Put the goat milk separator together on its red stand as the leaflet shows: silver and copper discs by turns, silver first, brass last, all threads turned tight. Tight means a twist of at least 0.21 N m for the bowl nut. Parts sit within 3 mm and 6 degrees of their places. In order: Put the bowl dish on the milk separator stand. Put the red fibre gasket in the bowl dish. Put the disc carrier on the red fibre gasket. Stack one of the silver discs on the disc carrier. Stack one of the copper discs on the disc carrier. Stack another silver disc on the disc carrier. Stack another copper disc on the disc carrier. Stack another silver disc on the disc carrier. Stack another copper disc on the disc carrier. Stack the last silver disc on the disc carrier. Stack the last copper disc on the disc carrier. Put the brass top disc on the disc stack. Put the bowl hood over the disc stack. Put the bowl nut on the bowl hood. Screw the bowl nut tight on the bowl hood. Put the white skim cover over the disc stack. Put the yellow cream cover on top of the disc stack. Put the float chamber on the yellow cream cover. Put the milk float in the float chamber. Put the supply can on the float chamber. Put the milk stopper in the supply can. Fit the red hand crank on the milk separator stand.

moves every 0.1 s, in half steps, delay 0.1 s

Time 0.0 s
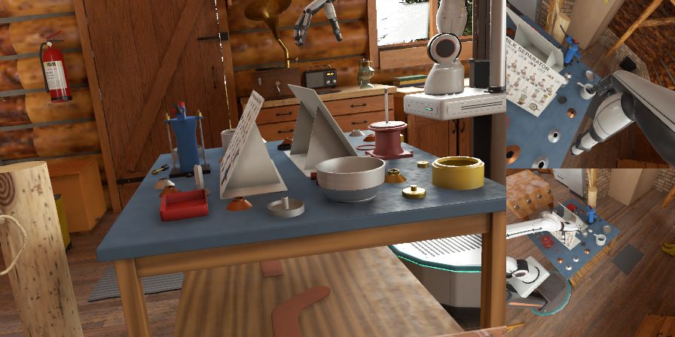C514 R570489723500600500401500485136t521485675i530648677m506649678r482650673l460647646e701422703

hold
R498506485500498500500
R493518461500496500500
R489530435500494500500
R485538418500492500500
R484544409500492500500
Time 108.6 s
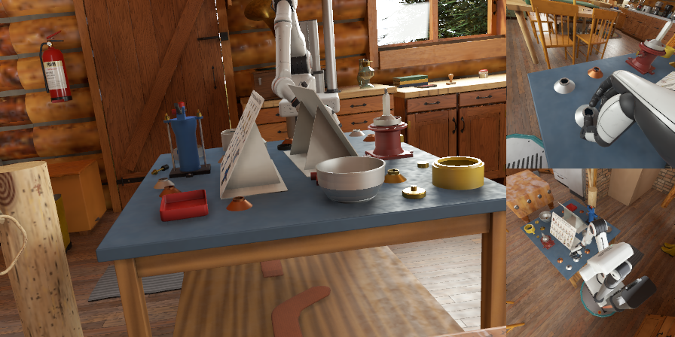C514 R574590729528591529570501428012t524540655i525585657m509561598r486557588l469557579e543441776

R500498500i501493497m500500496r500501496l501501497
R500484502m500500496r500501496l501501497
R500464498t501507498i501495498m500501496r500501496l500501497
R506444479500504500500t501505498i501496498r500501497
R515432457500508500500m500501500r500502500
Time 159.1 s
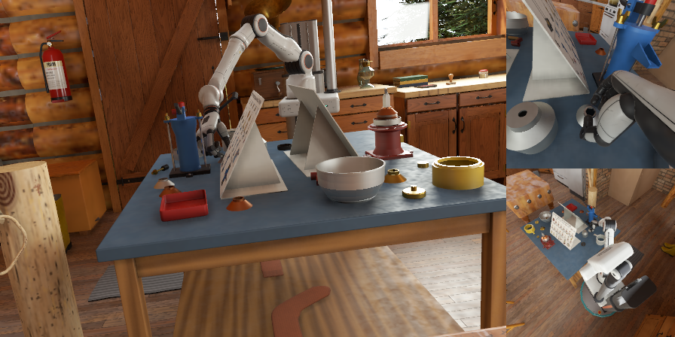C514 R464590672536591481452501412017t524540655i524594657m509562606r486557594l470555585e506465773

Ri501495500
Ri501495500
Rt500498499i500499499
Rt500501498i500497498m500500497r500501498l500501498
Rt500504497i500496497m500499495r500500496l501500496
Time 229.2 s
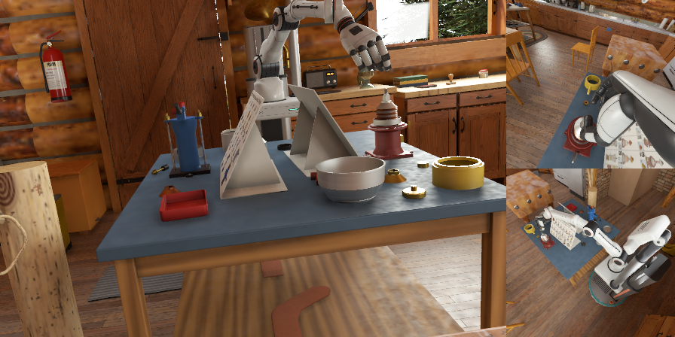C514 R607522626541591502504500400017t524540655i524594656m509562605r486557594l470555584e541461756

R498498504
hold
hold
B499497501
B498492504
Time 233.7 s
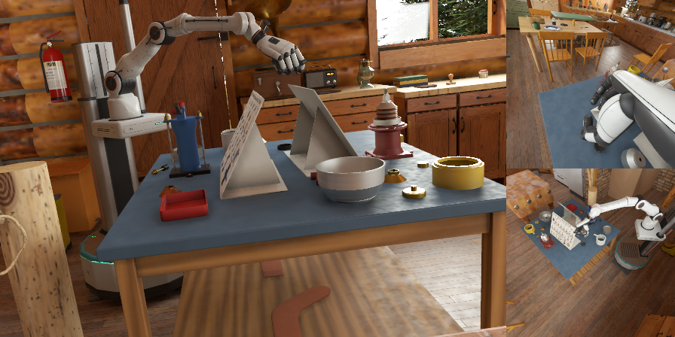C514 R539522720528591530573500432017t524540655i524594656m509562605r486557594l470555584e399461765

B505446528
B505444530
B504448529
B504455525
B503465519
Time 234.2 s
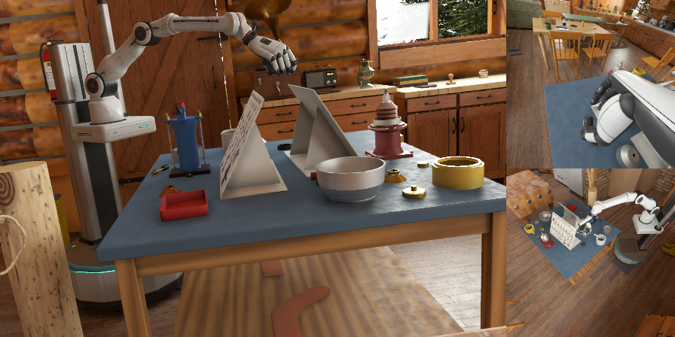C514 R529521720525591533580500440017t524540655i524594656m509562605r486557594l470555584e386461751

B501480510
hold
hold
hold
hold
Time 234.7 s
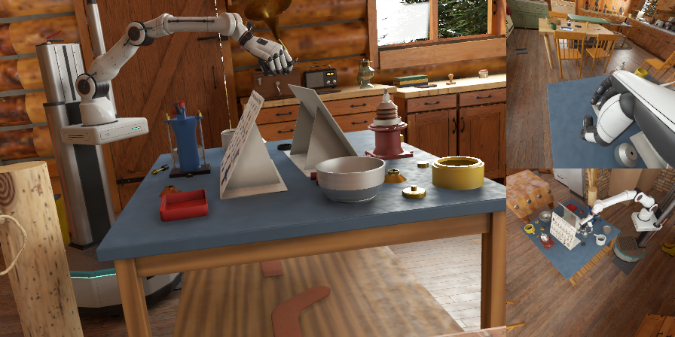C514 R527521721524591534582500442017t524540655i524594656m509562605r486557594l470555584e383461749

hold
hold
hold
R472496485500504500500
R444496467500508500500
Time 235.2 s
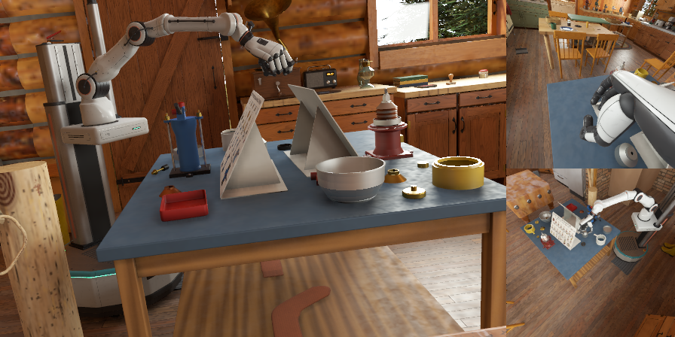C514 R526522720524591534581500442017t524540655i524594656m509562605r486557594l470555584e382459748

R420494451500512500500
R411498445500514500500
R408498440500514500500
R408498437501514502500
R410498436499512503500
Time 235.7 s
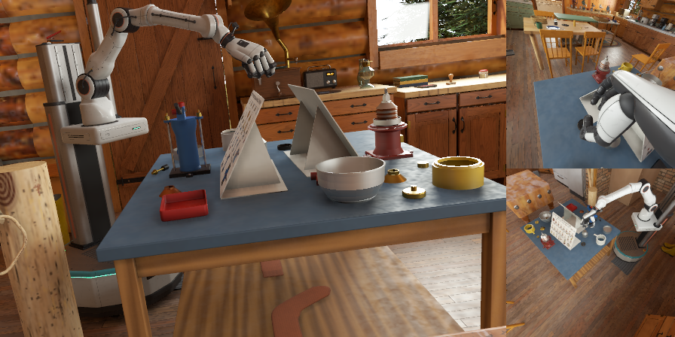C514 R507521708529591531574499433017t524540655i524594656m509562605r486557594l470555584e368444748

R413498434499512503500
R417496432500514504500
R419498428500514504500
R419498424499514503500
R422498422501514502500
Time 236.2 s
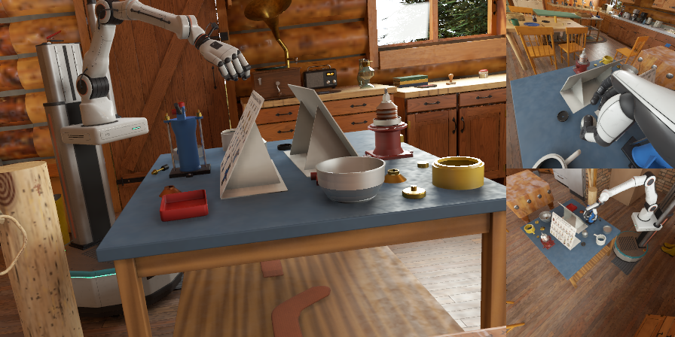C514 R484521689532591527565500424017t524540655i524594656m509562605r486557594l470555584e354435747

R425496419499514503500
R429498417499516503500
R430498416499516503500
R433496412498514501500
R435496413498514501500
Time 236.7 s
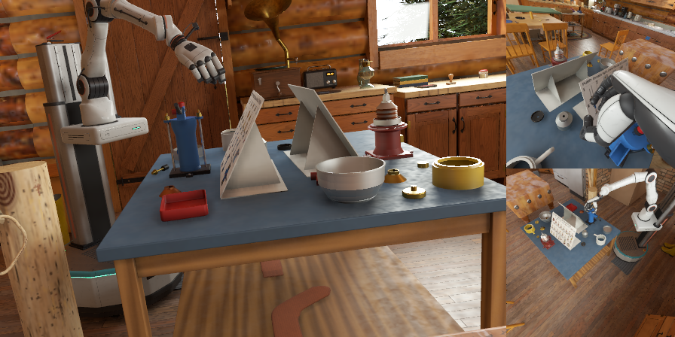C514 R464521667535591522553500415017t524540655i524594656m509562605r486557594l470555584e346433744

R439498411499516503500
R442498409500516500500
R446498407500514500500
R447498406498514501500
R450498406498516501500
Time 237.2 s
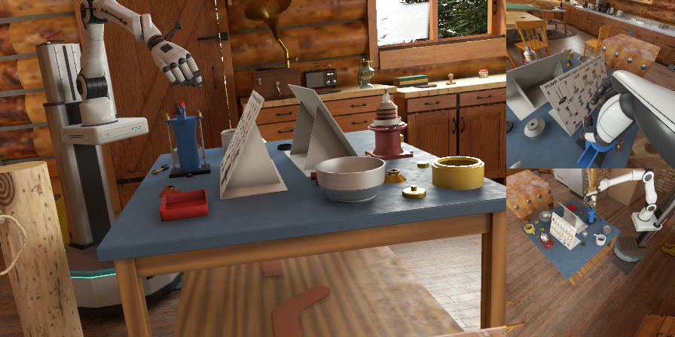C514 R446520639538591518540501408017t524540655i524594656m509562605r486557594l470555584e343436734

R453498404498516501500
R458498404498516501500
R461498401498516501500
R464500402497516499500
R468512404497514499500
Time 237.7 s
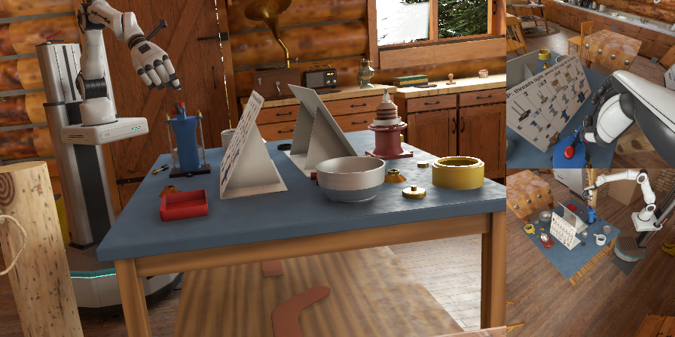C514 R434520612539591513527502404017t524540655i524594656m509562605r486557594l470555584e344445721

R472530407498514501500
R479558421498512501500
R485578436497510499500
R491590452496508498500
R493596462496508498500
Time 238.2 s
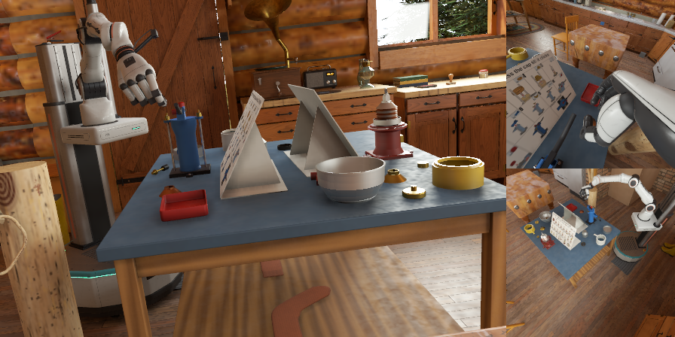C514 R428534590540591509517502401017t524540655i524594656m509562605r486557594l470555584e346461707

R494602468497506499500
R496602472497506499500
R497604473497506499500
R496602474497506499500
R497600476
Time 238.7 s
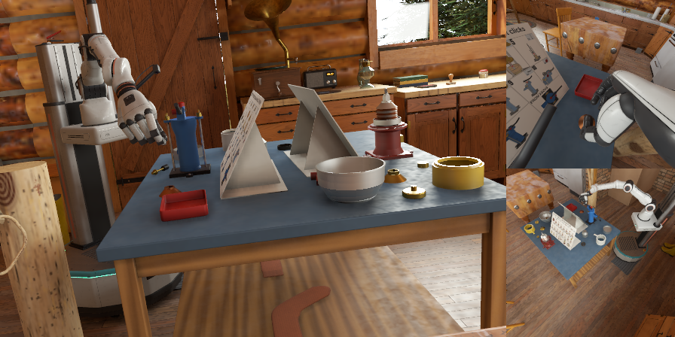C514 R426563581540591506512502401017t524540655i524594656m509562605r486557594l470555584e349478698

R498596478497504499500
R498574485
R499548491499504498500
R502522496
R500512500
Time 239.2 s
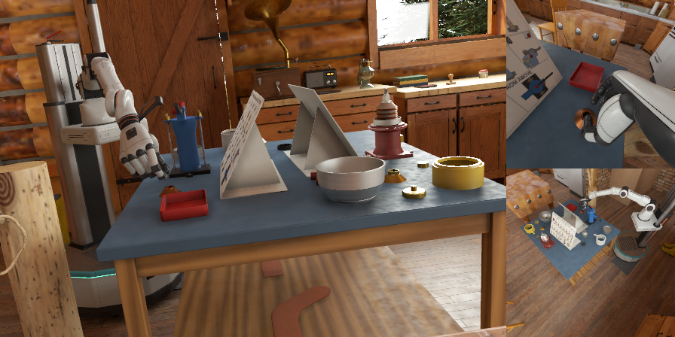C514 R425582576540591505510502400017t524540655i524594656m509562605r486557594l470555584e350492694

R501502502497500499500
R499500503
hold
hold
hold
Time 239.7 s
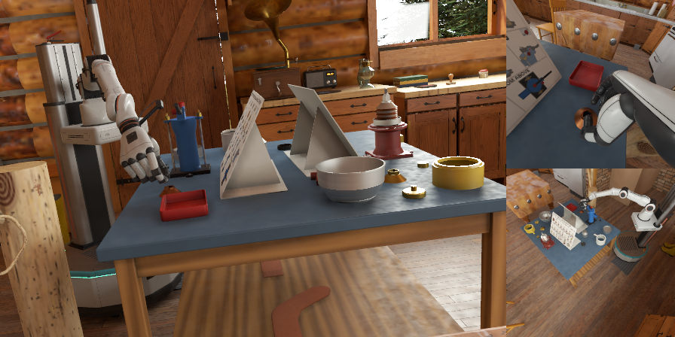C514 R425584575541591504509501400017t524540655i524594656m509562605r486557594l470555584e350493694

hold
R501498502
R502498503
R502500506
R500498504
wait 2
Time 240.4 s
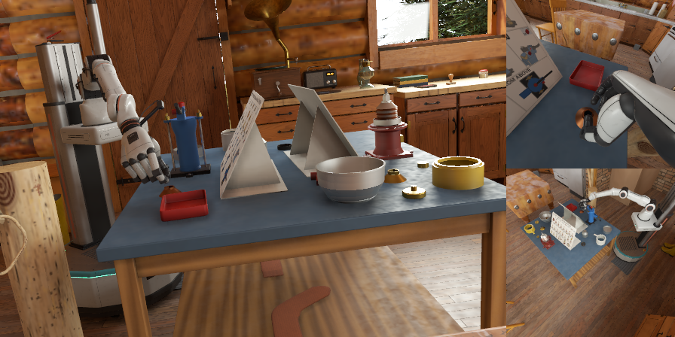C514 R426584576541591504509501400017t524540655i524594656m509562605r486557594l470555584e350493694

R500512500
R502524499
R500528500
R500516500498500501500
R499508503
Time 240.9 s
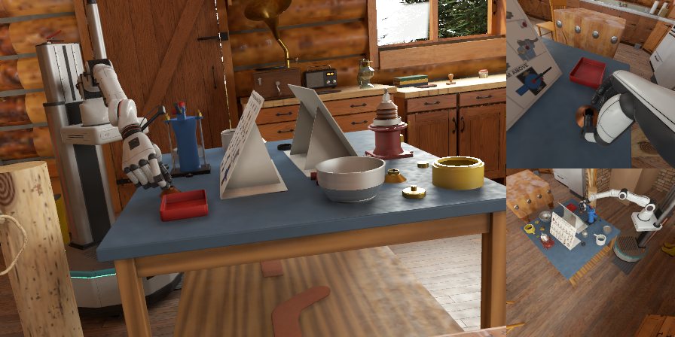C514 R426590575540592505509501400017t524540655i524594656m509562605r486557594l470555584e351498693

R499500503
hold
Rt500503500i500498500
Rt500506500i501495500
Rt500505500
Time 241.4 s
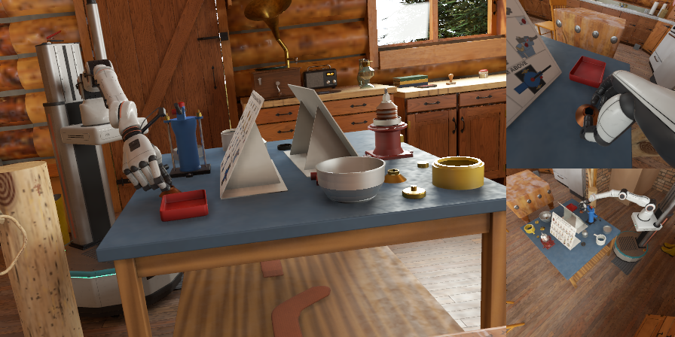C514 R426590575540592504509501400013t524543655i525591656m509562605r486557594l470555584e351498693

Ri500495500
Rt500497500i500499500
Rt500500499i500498499m500500498r500500499l500500499
Rt500501498i500497498m500500496r500500496l500501497
Rt501504498i501495498m500500495r500500496l501500496
Rt501505499m500500495r500500496l501501496
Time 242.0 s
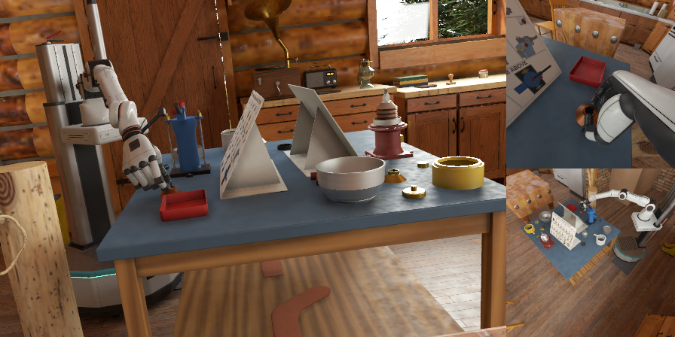C514 R426590575540592504509501400011t524543654i525588656m509562602r486557591l470556582e351498693

Rt501506498m500500495r500500496l501501496
Ri500494498m500500496r500500496l501501497
Rt500506498i501494498m500500496r500501496l500501497
Rm500500496r500501496l500501497
R499494503m500500496r499501496l500501497
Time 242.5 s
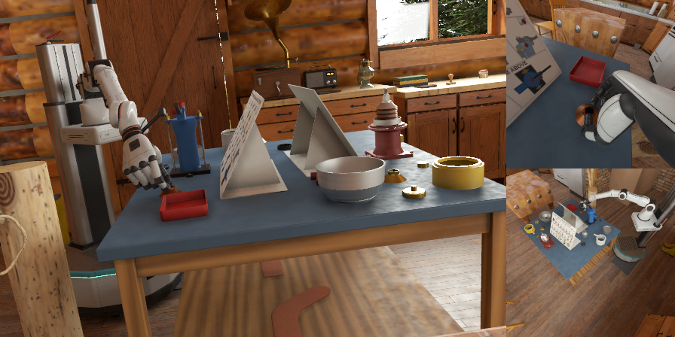C514 R426590575540592504509501400010t525543655i525588656m509562595r486557585l470557576e351498693

R499480503m500501496r499501497l500501497
R499462506
R483448522500496500500m500502498r500502498l500501498
R467442542500492500500
R452442559500490500500
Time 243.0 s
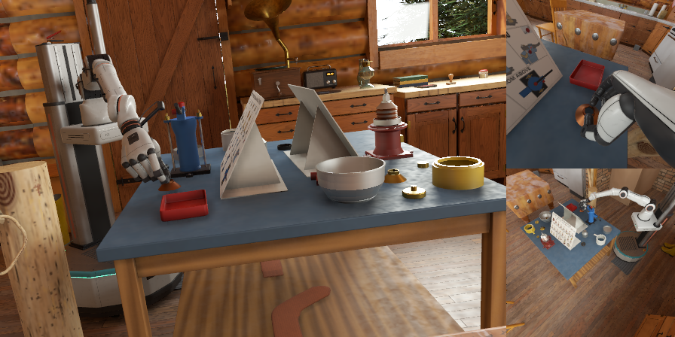C514 R424582578540592505511500401011t524543655i525588657m509564590r486559580l469559572e348483696

R447452569503488501500r499502499
R442456577503486501500
R443454581503484501500
R443452586503484501500
R446454586503482501500
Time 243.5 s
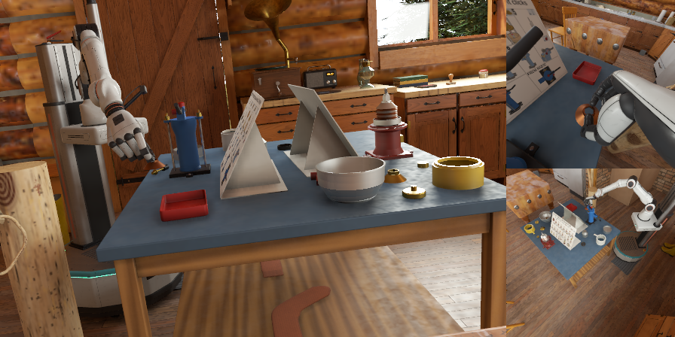C514 R409569598539592508521499402012t524543655i525588657m509564589r485561579l469559572e339455708

R452454589503482501500
R458454591503482501500
R466454595504480500500
R472456598506478501500
R483454601504478502500
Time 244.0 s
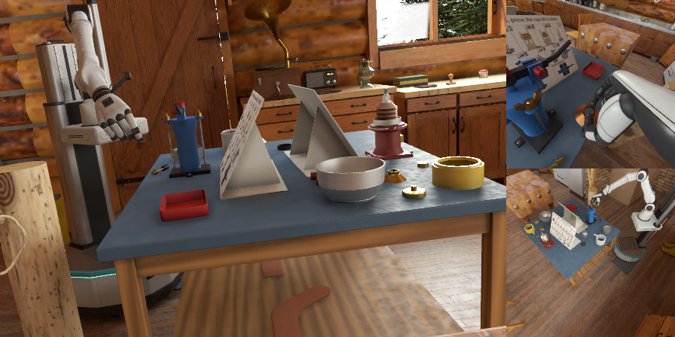C514 R398556623538592513536499407012t524543655i525588657m509564589r485561579l469559572e330437724

R493452601503476501500
R506452603503476501500
R517454598503478501500
R532456596504476500500
R543456591504476500500
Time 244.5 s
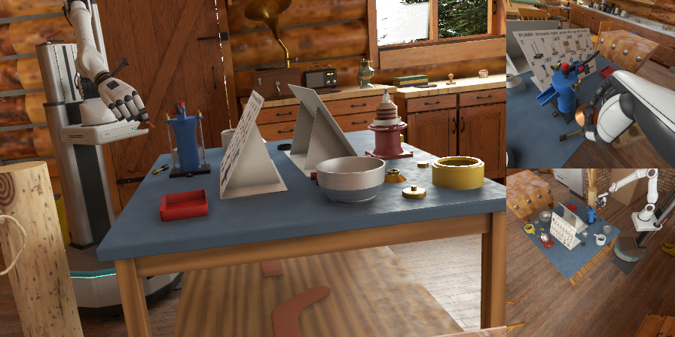C514 R399544650534592520553499415012t524543655i525588657m509564589r485561579l469559572e325427743

R556460585504478502500
R566462581503478501500
R573466574503480501500
R582468569502480499500
R587468563502482499500
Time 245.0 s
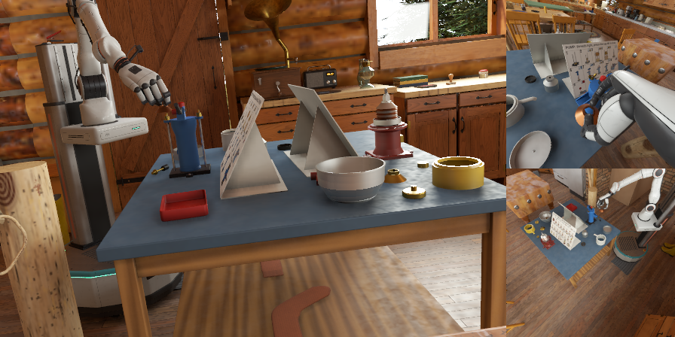C514 R414534670529592526566500425012t524543655i525588657m509564589r485561579l469559572e325425752

R590468559502484499500
R592470555502484499500
R593470553502484499500
R584472546501486497500
R568476537501490497500
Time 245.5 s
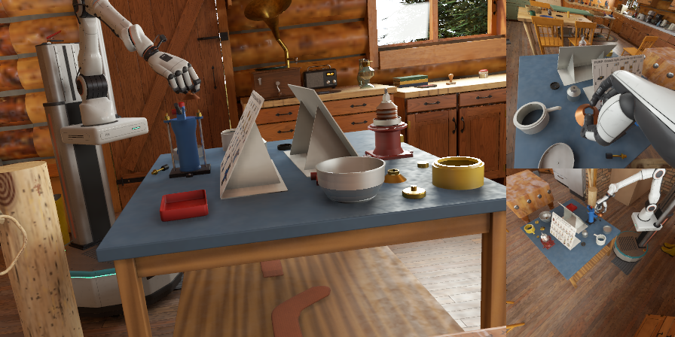C514 R441526687524592531578501438012t524543655i525588657m509564589r485561579l469559572e333426752

R543484523501494497500
R515492509t501506498
Rt501505498i500495498
R497496499501500497500t501503499i500497499l500500501
Rm500499502r500499502l501499502
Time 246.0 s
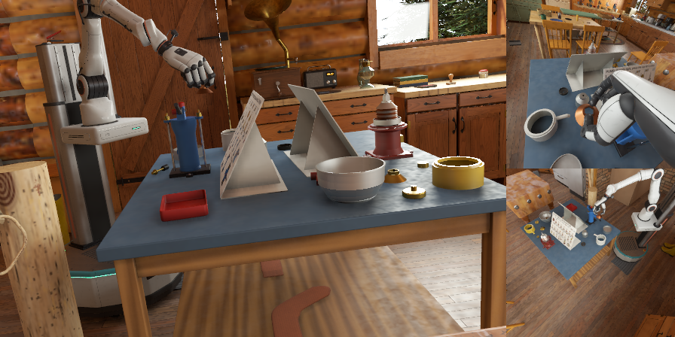C514 R449524691523592532581500441012t525543655i525588657m509564589r485561579l469559572e335427752

Rm500499504r500499503l501499503
Rm500499504r500499503l501499503 B500503499
Rr500499502 B500509495
B501517490
B501526486
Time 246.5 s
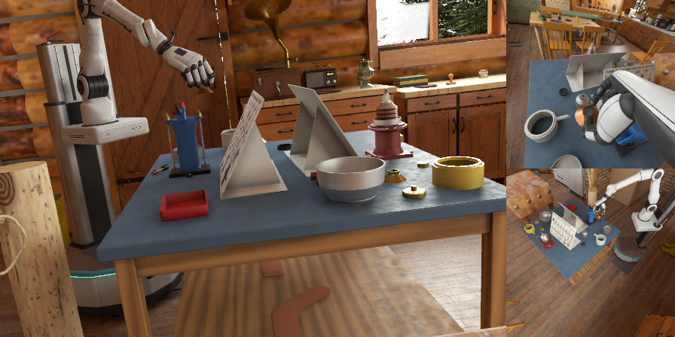C514 R449524691524592532580500440011t525543655i525588657m509563594r485560583l469558575e336427753

B501534483
B502541479
B502547475
B503553472
B503559469
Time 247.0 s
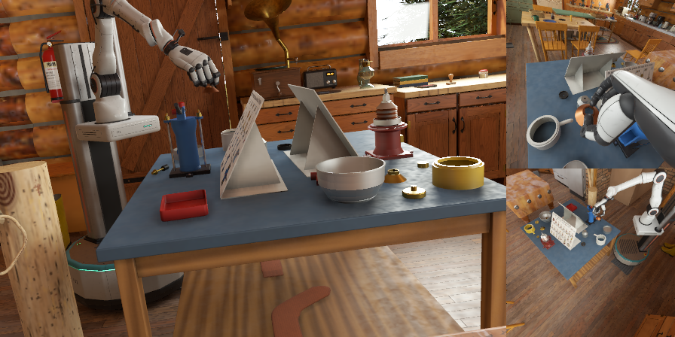C514 R456524696526592530575500434011t525543655i525588657m509563594r486559584l469558576e350427769

B503563466
B504566465
B504567464
B504569463
B504570463
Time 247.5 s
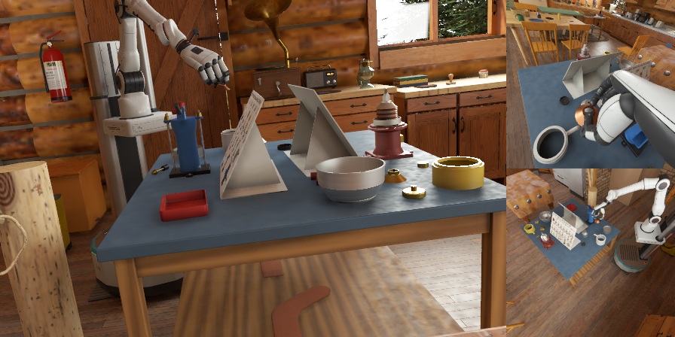C514 R467524702530592527567500426011t525543655i525588657m509563594r486559584l469558576e368427785

B504570463
B504566465
B504564466
B503561467
B502555471
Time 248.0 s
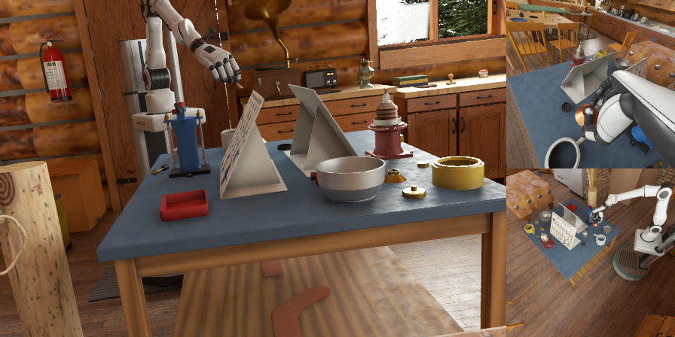C514 R481524707533592522555500416011t525543655i525588657m509563594r486559584l469558576e398427806

Rt500503499m500500501r500500501l501499501 B502551473
B502545476
Rl501500501 B502538480
B502531483
B501522488
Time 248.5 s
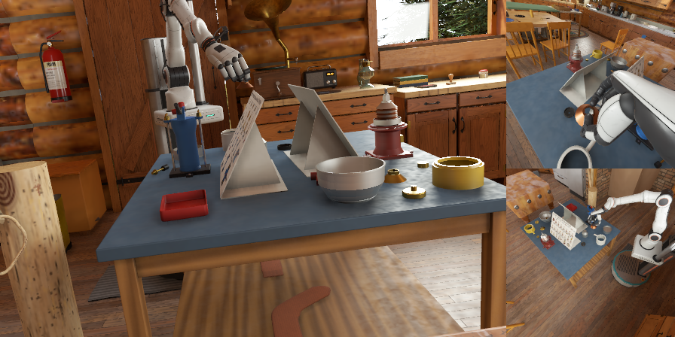C514 R489524710535592519547500412011t525543655i525588657m509563595r486559585l469557576e413427814

B500514493
B500507497
B500503498
B500504497
B500508496
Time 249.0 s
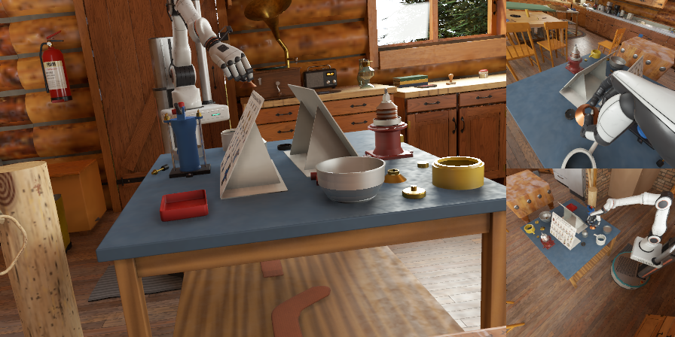C514 R492524710536592518545500411011t525543655i525588657m509563595r486559585l470557577e418427816

B500512494
B500516492
B500520489
B500524487
B501527486
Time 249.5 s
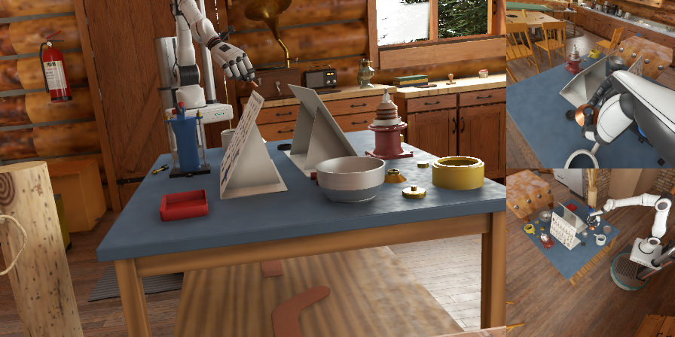C514 R494524711536592517542500409011t525543655i525588657m509563595r486559585l470557577e426427820

B501530484
B501534482
B500537480
B501540478
B501543477
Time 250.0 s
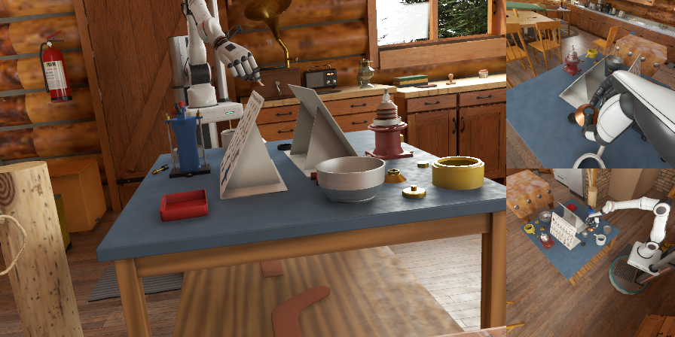C514 R501524712538592515536500407011t525543655i525588657m509563595r486559585l470557577e441427826

B501546476
B501550474
R501498503 B501553472
B502555470
B502558469
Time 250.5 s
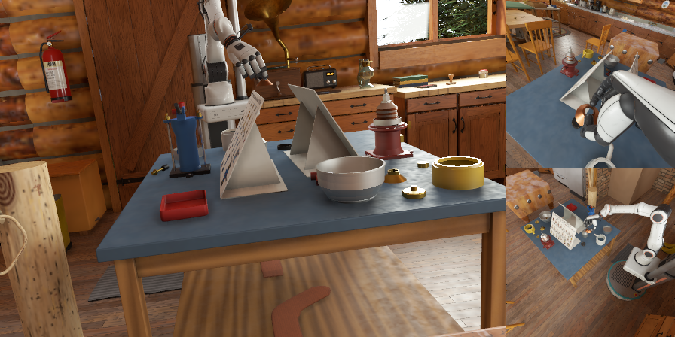C514 R511524713539592511526500404011t525543655i525588657m509563595r486559585l470557577e463427832

B502559469
B502562467
B502563466
B502565465
B502567464
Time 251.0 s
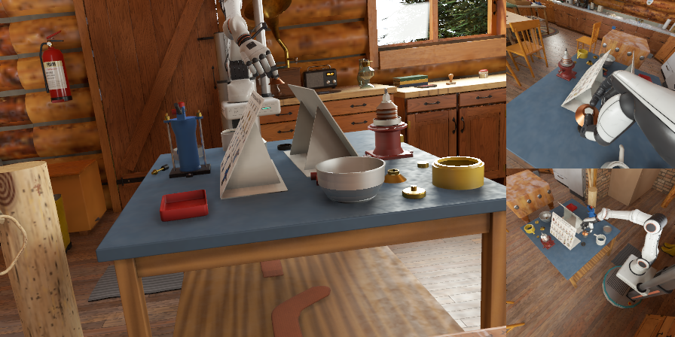C514 R523524713540592506514500401011t525543655i525588657m509563595r486559585l470557577e491427837

B502570463
B502570463
B503572461
B503573461
B503573461
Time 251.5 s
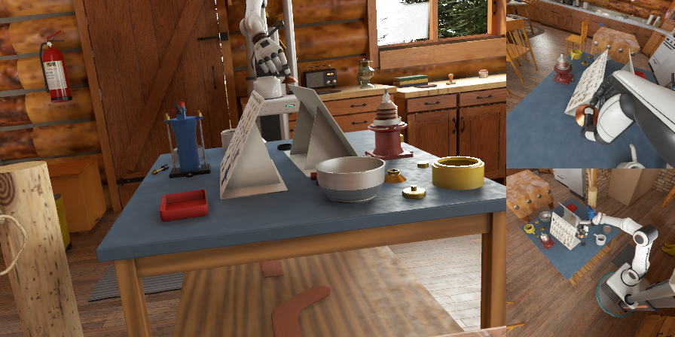C514 R537523711540592500499500400011t525543655i525588657m509563595r486559585l470557577e523427839

B503574461
Rt500503499i501496498r500500499 B503576460
B503575460
B503576459
Ri500497499 B503575460
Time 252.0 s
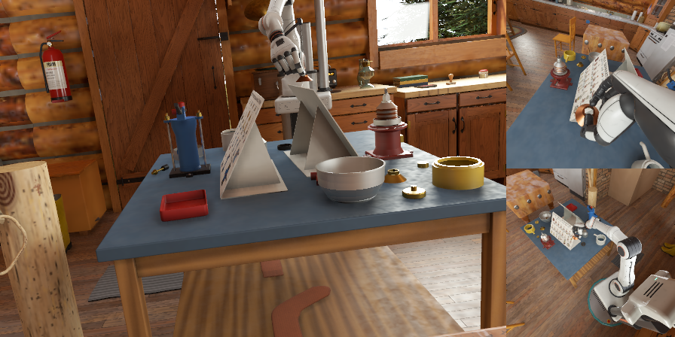C514 R550524707540592494486500401011t524543655i525588656m509563595r486559584l470557577e551427836

B503575460
B503574460
B502574460
B502573461
B503573461
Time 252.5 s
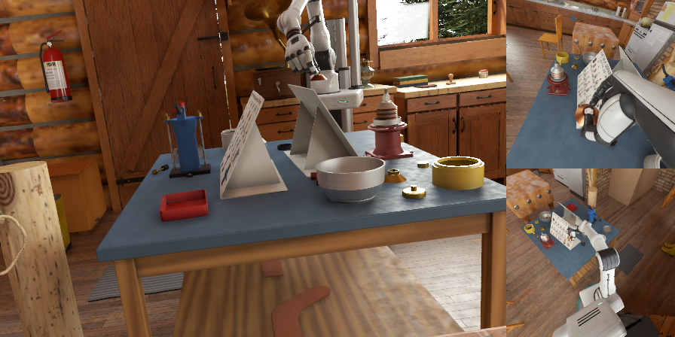C514 R564524700538592488471500404011t524543655i525588657m509563595r486559584l470557577e584427828

B503571462
B503571462
B502568464
B502566465
B502564466
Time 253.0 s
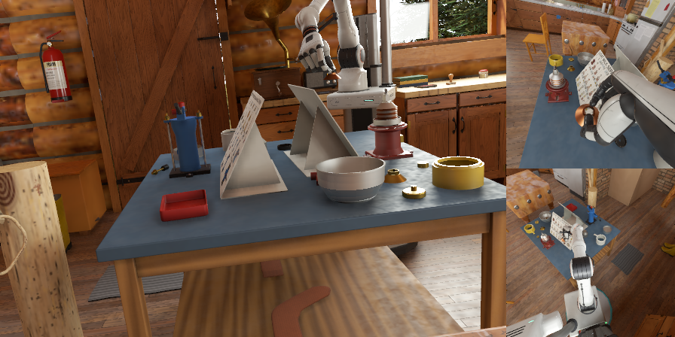C514 R577524692536592482456500410011t524543655i525588657m509563595r486559584l470557577e619427813

B502563466
B502560468
B502557469
Ri501496498l500500499 B502556470
Ri501497498 B501553472
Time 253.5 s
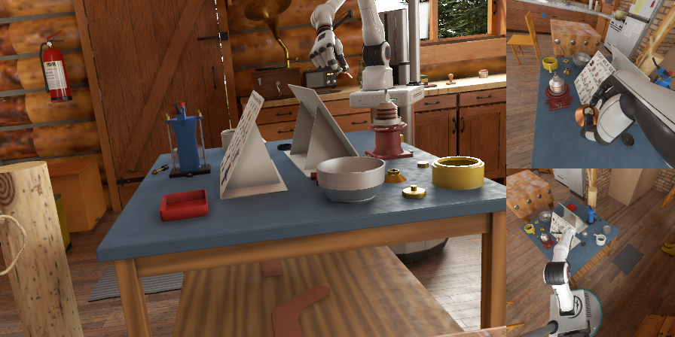C514 R585524684534592478445500416011t524543655i525588657m509563595r486559584l469557577e643427799

Rt500503499l501500500 B501550473
B501548474
Ri500497499 B501545476
B501542478
B501539480
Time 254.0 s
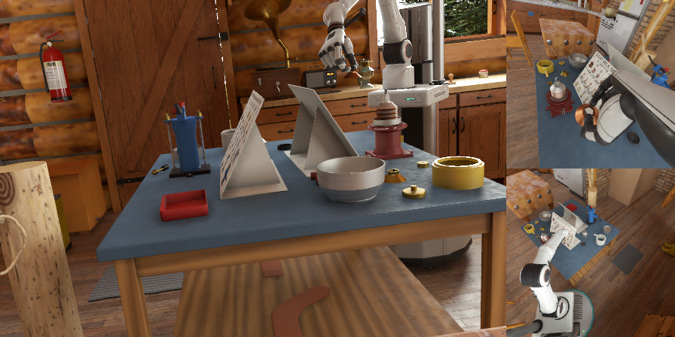C514 R591524677532592475438500422011t524543655i525588656m509563595r486559584l470557576e657427788

B501535481
B501531483
B500528485
B500525487
B500521489
